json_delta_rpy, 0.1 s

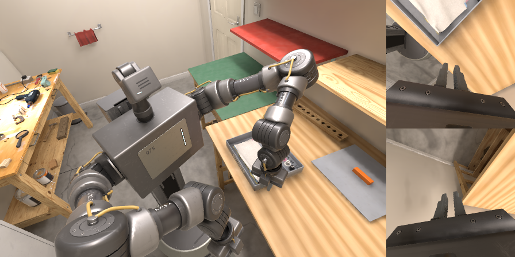R 495 -72 148, 29 4 -96, -12 99 0, 15. L 441 192 138, 0 0 -100, 99 14 0, 15. Base. Camera 592 -192 860, -59 41 -70, 69 71 -16

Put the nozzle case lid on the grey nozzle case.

{"left": {"position": {"x": -0.3, "y": 0.3, "z": -0.6}}, "base": {"forward": 1.5, "left": 0.0, "turn_left": 3.1}}
